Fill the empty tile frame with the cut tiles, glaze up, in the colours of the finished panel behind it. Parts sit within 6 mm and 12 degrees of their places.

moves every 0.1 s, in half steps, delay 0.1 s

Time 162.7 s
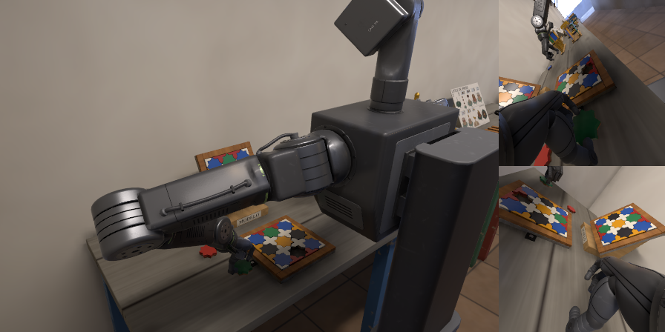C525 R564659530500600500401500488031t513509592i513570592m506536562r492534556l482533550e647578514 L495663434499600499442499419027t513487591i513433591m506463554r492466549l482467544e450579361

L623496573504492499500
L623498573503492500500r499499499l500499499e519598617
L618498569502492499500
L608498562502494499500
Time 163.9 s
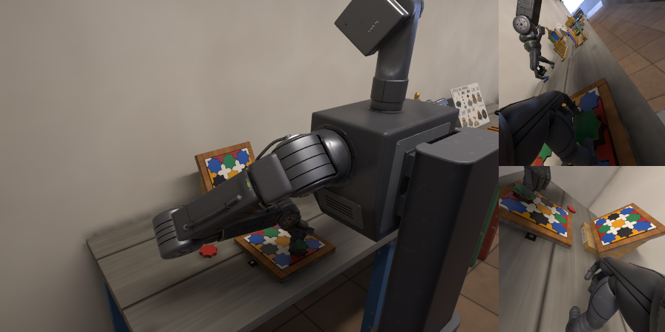C525 R564659530500600500401500488031t513509592i513570592m506536562r492534556l482533550e647578514 L535664458500600500448500415027t513487591i513433591m506463553r491465547l482465543e459610398

L499500496500498500500
hold
hold
L499510498502504499500
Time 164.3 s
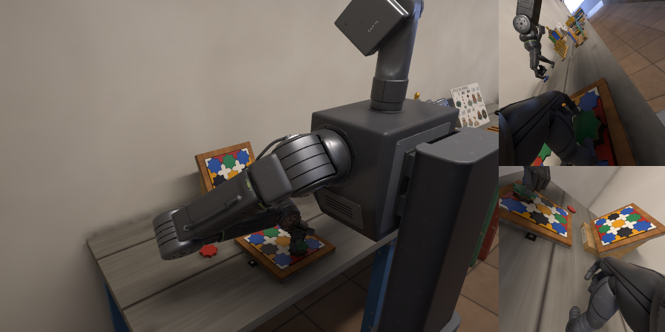C525 R564659530500600500401500488031t513509592i513570592m506536562r492534556l482533550e647578514 L535664457500600500448500414027t513487591i513433591m506463553r491465547l482465543e459610398

L496518498503508498500
L496524498502508496500
L498524497
L500518497502504499500
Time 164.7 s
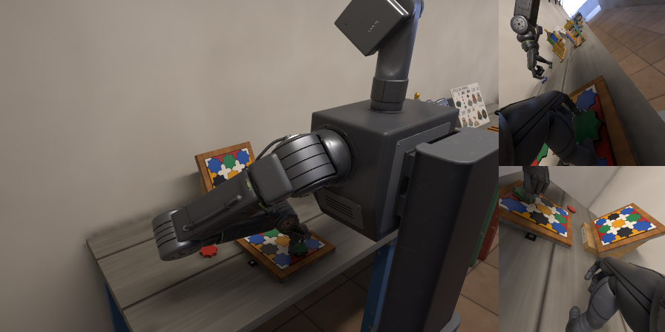C525 R564659530500600500401500488031t513509592i513570592m506536562r492534556l482533550e647578514 L535667457501600501445501416027t513487591i513433591m506463553r491465547l482465543e459610397

L500514497
hold
hold
hold
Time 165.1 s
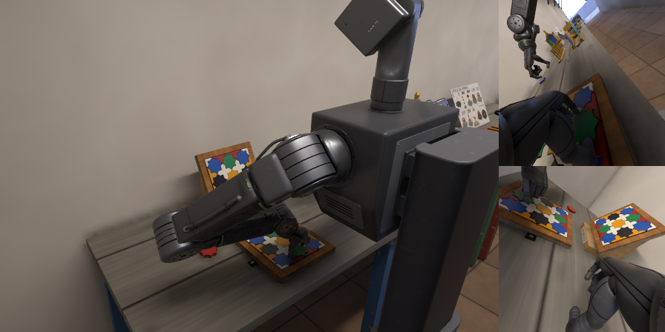C525 R564659530500600500401500488031t513509592i513570592m506536562r492534556l482533550e647578514 L535670457502600501444502417027t513487591i513433591m506463553r491465547l482465543e460611396

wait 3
L499498498
hold
hold
L498500497t500496499i500504499
Lt499500500i500501500
Lt499501500i500499500
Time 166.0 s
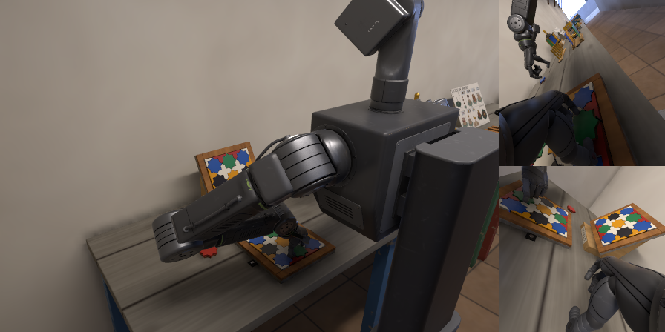C525 R564659530500600500401500488031t513509592i513570592m506536562r492534556l482533550e647578514 L535670457502600501444502417027t513487591i513433591m506463553r491465547l482465543e460611396

Lt500502500i500498500
Lt500503501i500497501
hold
Lt500503501i500499500
hold
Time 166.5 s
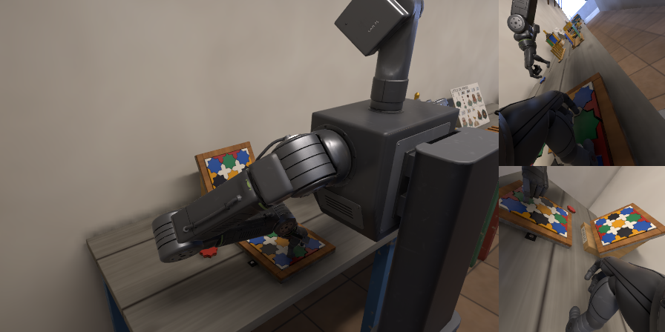C525 R564659530500600500401500488031t513509592i513570592m506536562r492534556l482533550e647578514 L534670457502600501444502417031t512490591i513430592m506463553r491465547l482465543e459611396

L500492497
L500480497
L493466498m500500501r500500501l500501501e486478505
L479454498500498500500m500501505r500501504l500501503
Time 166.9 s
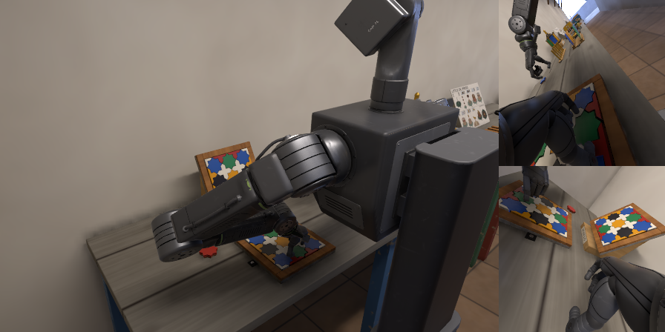C525 R564659530500600500401500488031t513509592i513570592m506536562r492534556l482533550e647578514 L534668457502600501444502417033t512492592i513430592m506463553r491465547l482465543e459610396

L456450498500496500500m500502506r500501503
L432448498500494500500m500501506r500501506l501501505
L409444498500492500500m500500505
L390438499498490501500
